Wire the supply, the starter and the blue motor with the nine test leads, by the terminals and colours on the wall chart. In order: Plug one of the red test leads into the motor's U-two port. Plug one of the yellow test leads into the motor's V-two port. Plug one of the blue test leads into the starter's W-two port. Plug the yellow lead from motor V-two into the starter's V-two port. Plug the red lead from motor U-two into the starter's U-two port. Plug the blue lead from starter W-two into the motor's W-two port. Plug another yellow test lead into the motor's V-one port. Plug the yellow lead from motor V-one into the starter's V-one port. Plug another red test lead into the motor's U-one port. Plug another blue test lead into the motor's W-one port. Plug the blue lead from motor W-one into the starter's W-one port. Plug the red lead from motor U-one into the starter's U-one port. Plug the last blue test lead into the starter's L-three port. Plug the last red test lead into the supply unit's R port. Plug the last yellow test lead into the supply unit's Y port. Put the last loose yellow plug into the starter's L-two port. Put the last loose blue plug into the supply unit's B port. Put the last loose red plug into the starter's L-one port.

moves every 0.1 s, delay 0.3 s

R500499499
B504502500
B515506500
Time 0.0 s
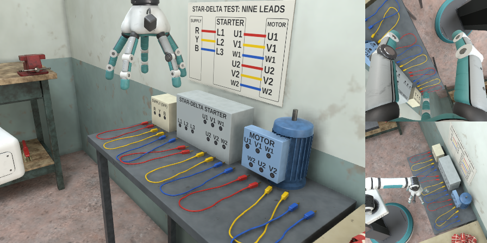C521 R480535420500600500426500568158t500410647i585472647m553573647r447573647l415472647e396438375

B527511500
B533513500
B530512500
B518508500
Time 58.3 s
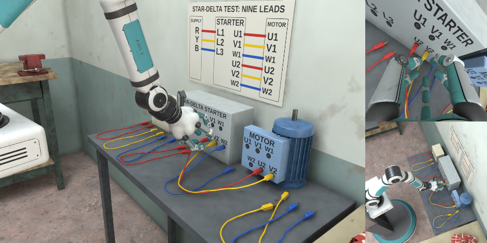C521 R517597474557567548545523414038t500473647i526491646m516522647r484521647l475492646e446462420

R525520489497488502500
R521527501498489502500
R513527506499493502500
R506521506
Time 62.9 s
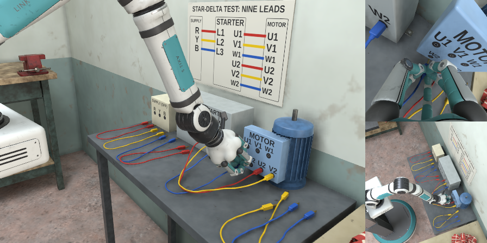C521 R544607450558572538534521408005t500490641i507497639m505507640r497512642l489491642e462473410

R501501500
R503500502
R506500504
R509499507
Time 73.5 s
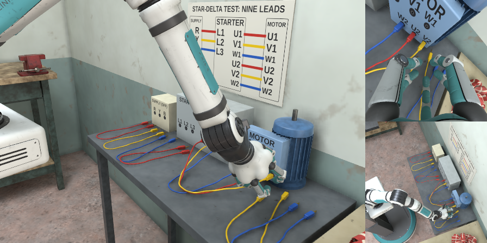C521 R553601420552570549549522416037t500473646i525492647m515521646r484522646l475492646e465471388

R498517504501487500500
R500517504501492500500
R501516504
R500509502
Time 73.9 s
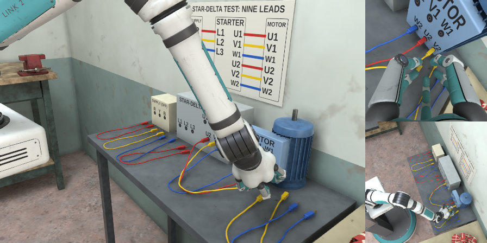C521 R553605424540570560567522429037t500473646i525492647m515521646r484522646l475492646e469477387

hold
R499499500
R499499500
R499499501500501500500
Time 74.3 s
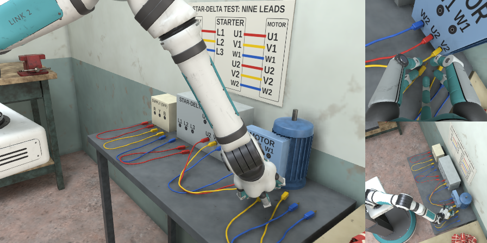C521 R553611426537569562570523433037t500473646i525492647m515521646r484522646l475492646e473483386

R499500501499507500500
R499502502498513501500
R498504503498515501500
R499506503498513501500
R500510502498508501500
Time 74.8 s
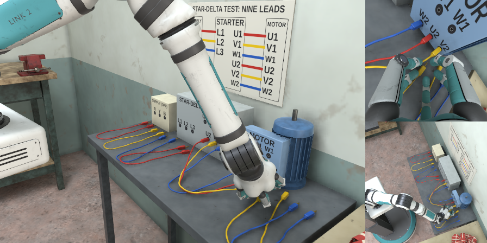C521 R553612426541570559566522428037t500473646i525492647m515521646r484522646l475492646e472482389

R500511502499503500500t500501500i498500500m499499500r501499500l501501500
R500508501r500499500
R500503500t500506498i491503496m494492496r505493497l508503497
R499503500t500515493i480507489m488483489r511484490l518507490
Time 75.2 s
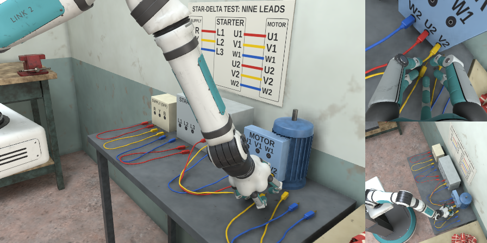C521 R553615427548572550554521418037t500473646i525492647m515521646r484522646l475492646e472482391

Rt500517491i477508486m486480486r513481487l522508487
R499501500t500520489i475508483m485479483r515477483l526510482
Rt500514492i484506489m490486489l521511485
R499500499t500513492i484506489m490486489l521512485
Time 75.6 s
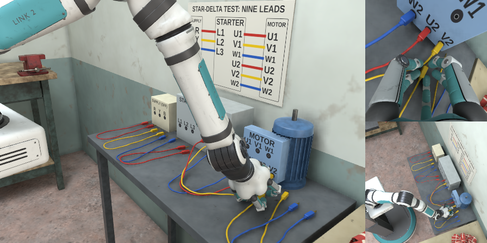C521 R554617427548572550553521418023t500479644i517495643m510515643r490517644l482493644e473484392

R499501499t500516490i480507485m488483486r511477482l524513481
R499500499t500517489i479508483m487482484r511476480l525514479
R499498499
R498492499m486482483r511476480l526514478
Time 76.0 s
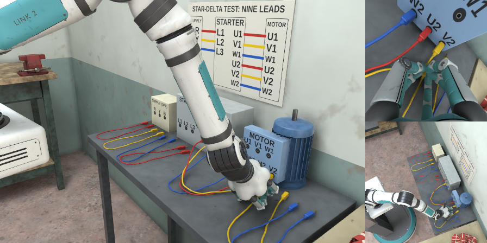C521 R554618427548572550553521418008t500487641i508496639m506507639r496513641l488492642e473484392

R498486498i478509482
R498483498
R498484499r511475480
R499490500t500516490l526513478
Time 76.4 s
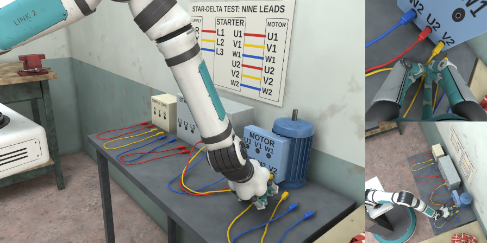C521 R554617427548572550553521418006t500489641i508496640m506507640r498513641l488492642e472483392

hold
hold
Rt500516489i477508481m485481482r511474479l527513478
R499497500m485481481
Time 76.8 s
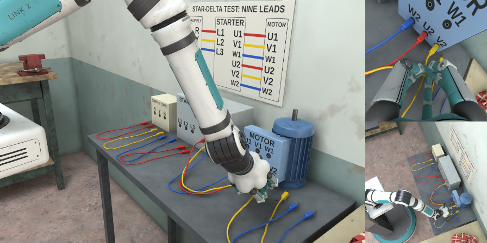C521 R553611426548572550553521418006t500489641i508497640m506506640r498513642l488493642e470479391

R497487499i477508480
R494477499500502500500i476508480m485480481l528513477
R489470508500508500500r512474478
R484469518500514500500t500517488
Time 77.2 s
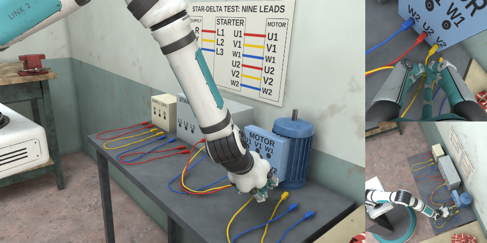C521 R553611426548572550553521418006t500490641i508497641m506507640r498513642l488493643e470479391

R482473524500516500500r512474478l527515476
R482479525500515500500
R485484524500513500500t500511492i482507486m488485487r509479484l520514483
R490487523500512500500t500509494i485506489m490488490r507482487l517513486
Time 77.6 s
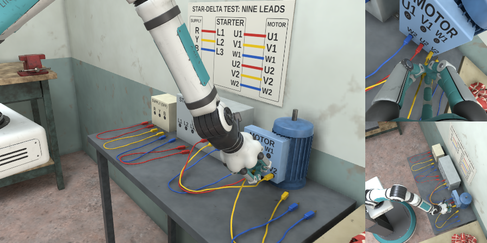C521 R548599431555572543541521411004t500490641i507497641m506506640r497512642l490491643e462469395

R494490522500511500500
R501495519500508500500l518512486
R509501515500505500500
R509503509
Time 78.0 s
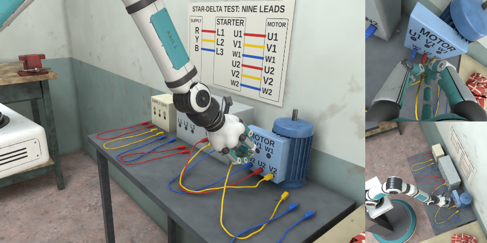C521 R543593441562572531524521405005t500490641i508497641m505507641r497513643l489491643e453462403

R503502503500501500500
hold
hold
hold
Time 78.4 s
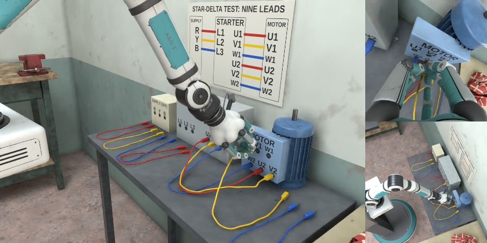C521 R546593447563573527517521404005t500490642i508497641m505507641r497513643l489491643e453463408

R500499499
hold
R500499498
R500499498
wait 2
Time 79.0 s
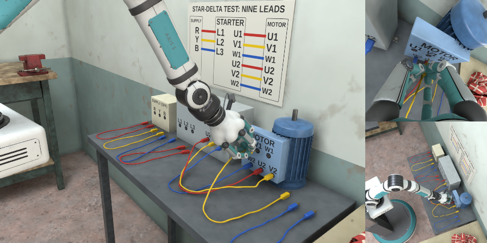C521 R546593446563572527517521404005t500490642i508497641m505507641r497513643l489491643e453463409

R501499499502496498500
R502499499503491496500
R501500499503489496500
R501500500503490496500
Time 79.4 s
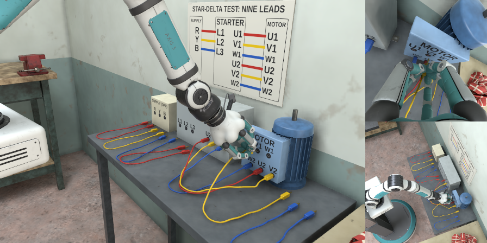C521 R546593446564572528518521404005t500490642i508497641m505507641r497513643l489491643e453463408

R501502500502494497500
R502503500
R502503500
R502502499
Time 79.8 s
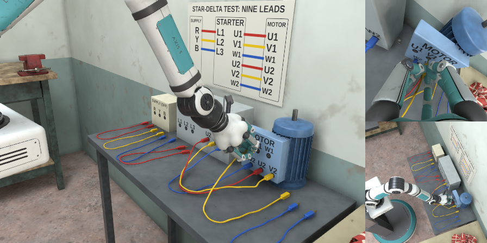C521 R547593446563567540533524408005t500490642i508497641m505507641r497513643l489491643e456465405

R502501500
R502499501
R503499502
R503499502
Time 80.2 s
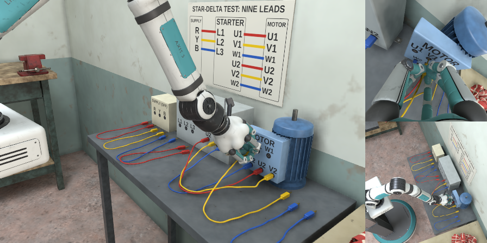C521 R548595447563566540533524409005t500490642i508497641m505507641r497513643l489491643e458466405

Rt500510493i483506487m489486488r509480485l520513484
Rt500513491i480507484m488483485r511477482l523514481
Rt500515490i478508481m486481482r512475479l526515478
Rt500516488i476508479m485480480r513474477l527516476
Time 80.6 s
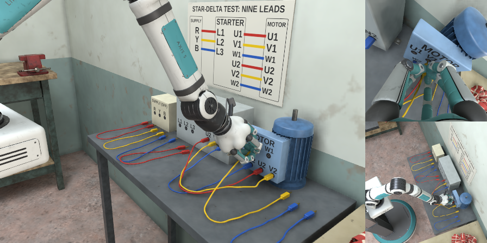C521 R549595447563567540533524409005t500490642i508497641m505507641r497513643l489491643e458467406

R501499500
R504499502
R507499505t500515489i477508480m485480481
R508499506
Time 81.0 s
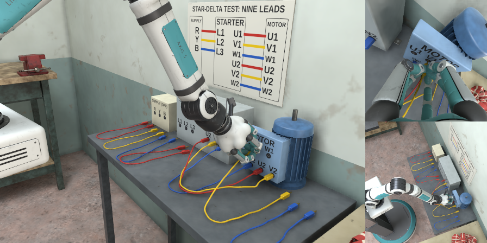C521 R549595448563567540533524409004t500491641i507497641m505506640r497512643l489491643e458467406

R509498506501500499500i477508479
R507499505m485480480
hold
R501498501
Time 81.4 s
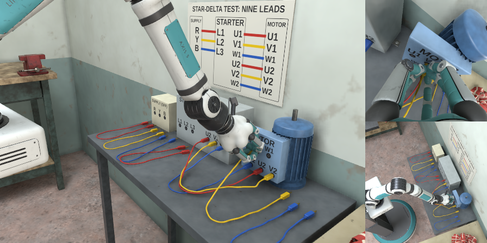C521 R551595449563567540533524409004t500491641i507497641m505506640r497512643l489491643e459468406

R498498498
R497499498500500500500
hold
R498498498
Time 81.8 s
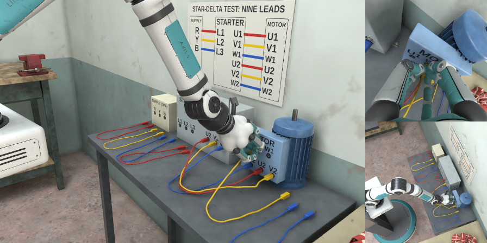C521 R551595449563566540533524409004t500491641i507497641m505506640r497512643l489491643e459468407

hold
Ri477508480m486481481r514475478l527514476
Rt500507494i486505488m491488489r508483486l518511485
R498499498t500491502i505499501m503505501r497499499l499503498
Rt500480505i520494505m512517506r488512504l484498503
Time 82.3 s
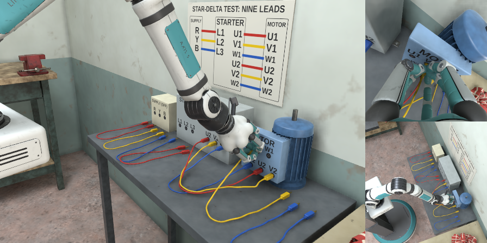C521 R551595449563566540533524409004t500491641i507497641m505506640r497512643l489491643e459468406

Rt500481505i521494506m513518506r487513504l482498503
Rr487511504l481498504
Ri513496503r493505501l490501502
Ri512497503l497502501
Ri513496503l501502500
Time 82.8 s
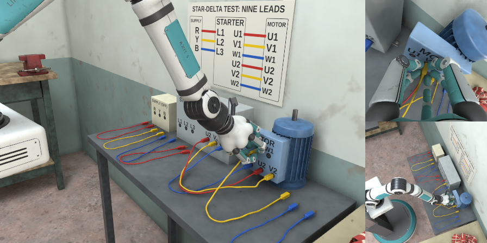C521 R550595448563567540533524409036t500473646i520493644m515520645r487522646l476489646e459468406

R500497500i514496503
R499497500i515496503
R498497498i514495503
R497497497i513495503
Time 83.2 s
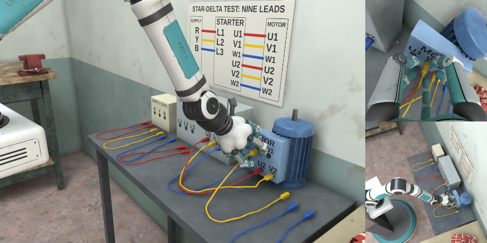C521 R550595448563567540533524409045t500470646i522493644m518524646r482525646l470491647e459468406

R495497496i511496503
R492495494t500501500i504498501m499499500r501499500l502500499
R489488491t500503500i495501500m498497500r503497500l504501500
R486483488500499500500t500505500i492502499m497497500l505501500
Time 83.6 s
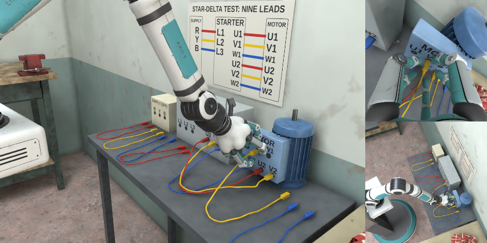C521 R549595447563566540533524409045t500470646i533490647m518524646r482525646l470491647e458467405

R485486480499497501500t500505500i493502499m497496500r503497500
R488493470498496502500t500505500i493502499m497496500r502496500l505502500
R503497463498495502500t500505500i494502499m497496500r502496500l505502500
R517499461498494503500t500505500i495502500m497496500r502496500l505502500
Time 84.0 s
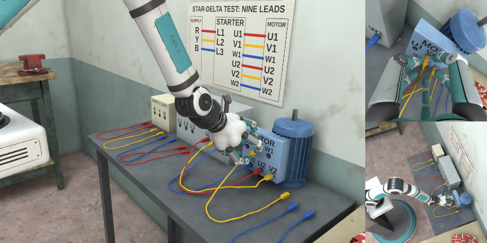C521 R544590443563566541534524409038t500473647i531490647m516522646r484522646l474492647e453461401

R526504462498494503500t500505500i495502500m497496500r503496500l506502500
R529509466498494503500t500505500i496502500m497496500l506502500
R528520480498493502500t500505500i495502500m497496500r503496500l506502500
R525531494498493502500t500505500i495502500m497496500r503496500l506502499
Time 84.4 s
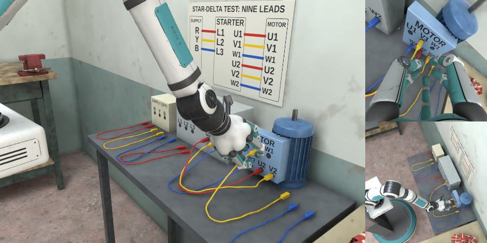C521 R545589430558569543540522411029t500479647i526491646m513518647r486519646l478493647e454460394

R520537503498494502500t500505500i495501500m497496500r503496500l506502499
R516536507498496502500t500505500i495502500m497496500r503496500l506502500
R511530507t500505500i495502500m497496500r503496500l505501500
R507524506t500505500i495502500m497495500r503496500l505501500
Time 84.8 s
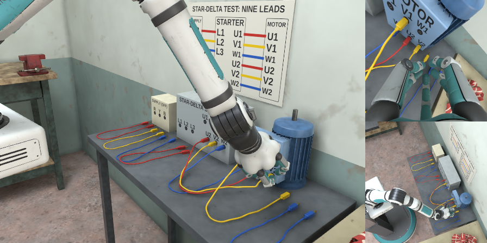C521 R557598421550573547547522415018t500485647i521493647m510514647r489515647l485495647e464471389

R503519504500500499500t500506500i494502500m497495500r503496500l507502502
R501515502t500506499i494502499m496495500r504495499l508502501
R500511500t500506499i494502499m495494501r504494499
R500508500i493502499r505492501
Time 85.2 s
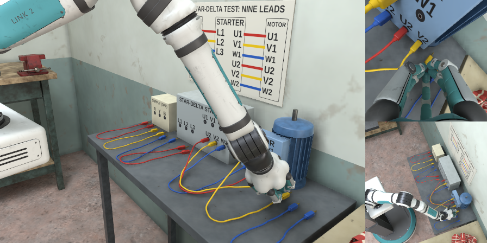C521 R563612423547575547550521416008t500489647i515495647m507510647r492511647l489497648e473483390

R499504500t500508499i492502499m494493498r505492500l509502496
Rt500509498i491503500r506490497l509502496
Ri489504499m493493496r505491496
Ri488505497r505491496
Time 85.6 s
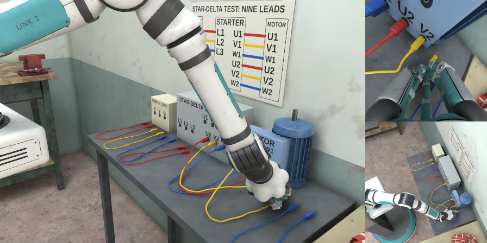C521 R564617424547574547550521416004t500491649i513496648m506507651r493510650l492498651e475488391

Rt500509496
Rt500513494i485506492m491490494r507489494l512504494
R499504500t500523487i472510482m482478483r515477483l526508484
Rt500533479i459514468m474467469r524466469l540512470
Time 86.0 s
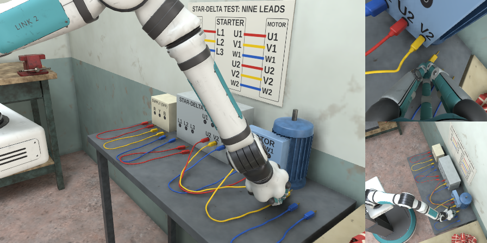C521 R564617424548574547550521416002t500491651i511496652m507506651r495508651l492498651e475488391

R496504498t500538473i453516458m471461459r528460459l546514460
R491503493m471463460l546514460
R486503487i454516458
R483502484
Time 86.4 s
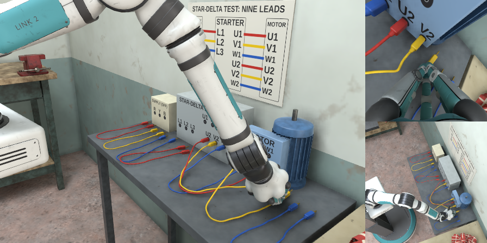C521 R564617424548574547550521416000t500493650i509496652m505505651r496508651l492498651e475488391

R483502484
R483503484
R484503484
R485502485
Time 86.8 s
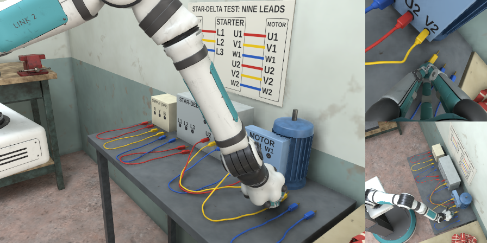C521 R559617419548574547550521416000t500494650i509496651m505505650r497508651l493499650e474485387

R487502488
hold
hold
R497503499
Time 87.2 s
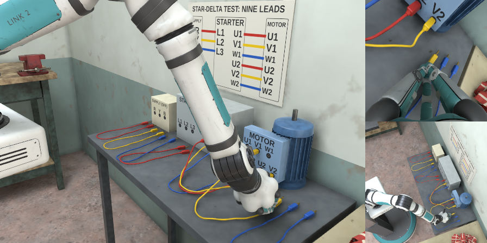C521 R554617414548574548550521416000t500494650i509496651m505505650r497508651l493499650e473483385

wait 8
R498496500t500535475i454516459r526460460l545512461
R499490501499501501500t500525483i466512474m479474476r520469472l533508476
R502487504500507500500t500505492i488505487m493493489r504491490l510501489
R503489506501513499500t500483497i513496496m508513496r490510496l486493496
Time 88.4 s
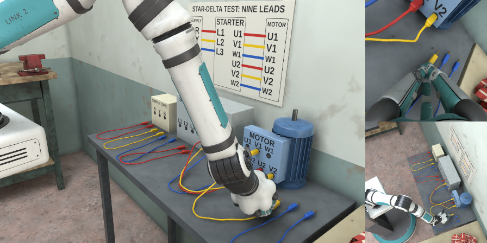C521 R553617412548574548550521416000t500494650i509496651m505505650r497508651l493500650e472483384

R504491508501516498500t500481499i518495498m510517497r490511496l483493498
R505492508500517498500t500484501i515496499m510516499r490512498l482493500
R505493508500517499500t500490500i509498499l489496500
R506494507501516499500m503504500
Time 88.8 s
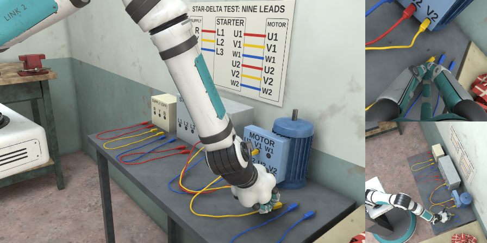C521 R554614414552574543542522412003t500491647i511495649m506506648r494510649l490498649e470479386

R507497507501510499500
R509499506500504499500
R506500503
hold
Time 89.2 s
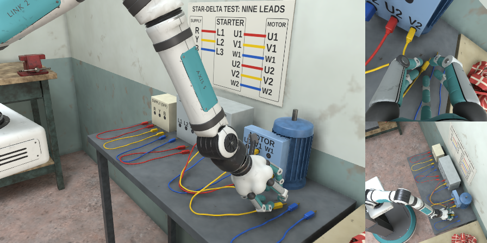C521 R557611417562572529520522404036t500474647i525492647m515521647r485521647l475492647e468477393

hold
hold
hold
hold
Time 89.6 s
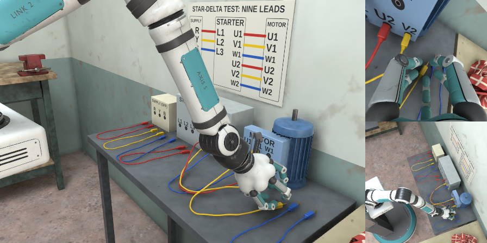C521 R560611418564572527516522404037t500473647i525492647m515522647r484522647l474492647e469478395

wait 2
R502505500500505500500
R504511500500510500500
R504512500
R503509500500503500500t500502500i498500500m499498500r501498500l502501500
R501505499t500503498i496501498m498497498r503496498l504501498
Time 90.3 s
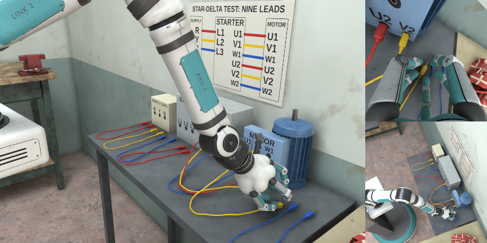C521 R561613418565572524512522403037t500473647i525492647m515522647r484522647l474492647e469479396

R499503500t500509496i488504494m492489494r507489494l512504494
R499502500t500517491i477507487m486481487r513481487l522508487
R500501500t500518491i477508486m485480486r514480486l523509486
Rt500517490i478507485m486481485r513478483l524511483
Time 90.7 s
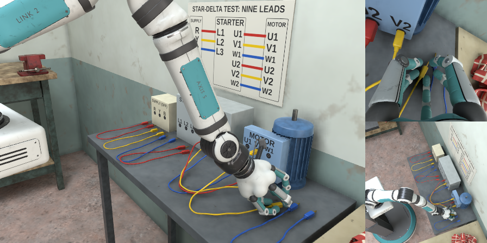C521 R562616418566572521507522403032t500475646i523493646m514520646r487519646l478492646e471482398

R499500499t500510494i487505490m490487489r509481486l518512486
Rt500512491i484506487m488484485r511478481l522514482
R499500500t500512492i485506488r510478482
R499499500
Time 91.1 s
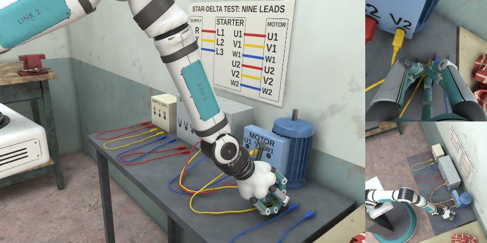C521 R562617418566572521507522403007t500488640i506497637m506508639r496513641l489491641e472483398

R498497500
R495487498
R491475497
R487463495500498500500
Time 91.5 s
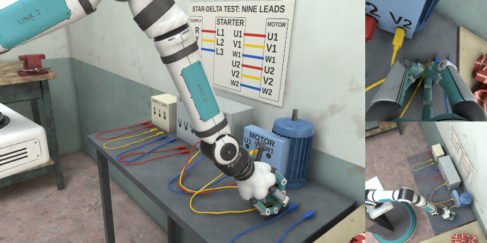C521 R562618418566572521507522403007t500489640i506497637m507508639r497513641l489491641e472483398

R484457496500497500500
R479456502500497500500
R474461513500496500500r509477482
R470474527500495500500
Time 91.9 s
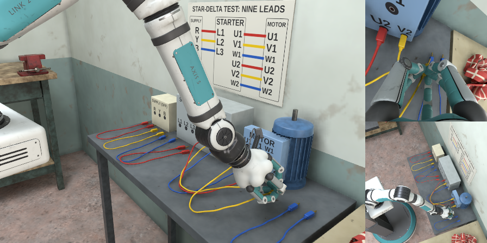C521 R558606417566572522509522403007t500489640i506497637m507508639r497513641l489491641e467475396

R468487537500495500500
R467494543500495500500
R467494543500496500500
R467494543500496500500
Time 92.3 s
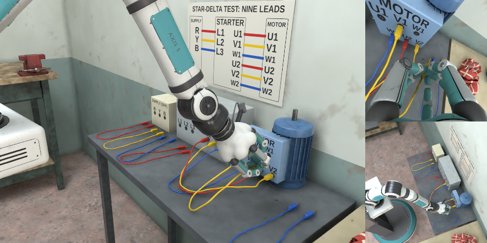C521 R545592427564572526515522404007t500489640i506497637m507507639r497513641l489491641e453460399

R466495543500495500500r508477482
R466495542500495500500
R467495542500495500500
R468494543501495500500
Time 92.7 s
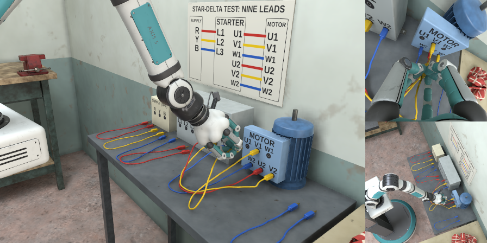C521 R531590446563572530522521405007t500489640i506497637m507507639r497513641l489491641e445456407

R468494543501495501500
R468495541500495501500
R472495540500495500500
R487496538500496500500
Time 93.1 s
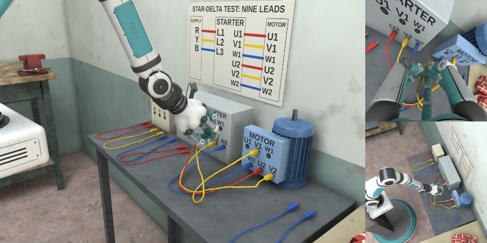C521 R519588462561572534527521406007t500489640i506497637m507507639r497513641l489491641e440455413

R504498535501497500500
R514502526501497500500
R516504517
R510502507
